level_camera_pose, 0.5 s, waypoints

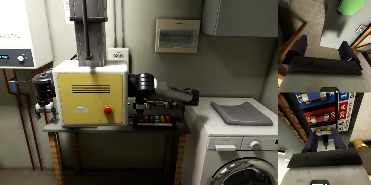R 19 642 1169, 0 100 0, 2 0 -100, 47. L -612 643 1120, 0 100 0, 100 0 6, 94. Base. Camera 698, 1 37 93, 100 -2 0
R505660542500600500502500400047 L347661530500600500600500506094 B500500500

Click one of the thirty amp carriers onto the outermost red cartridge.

R506657547501600500502500400046
